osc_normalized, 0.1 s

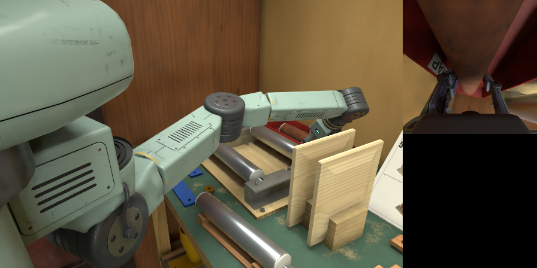R 980 1 22, 36 55 -75, -92 35 -19, 49. Base. Camera 104 -343 477, 65 64 -42, 68 -73 -6

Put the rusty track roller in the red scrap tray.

[0.002, 0.001, -0.005, 0.000, 0.000, 0.000, 0.00, 0.000, 0.000, 0.000]
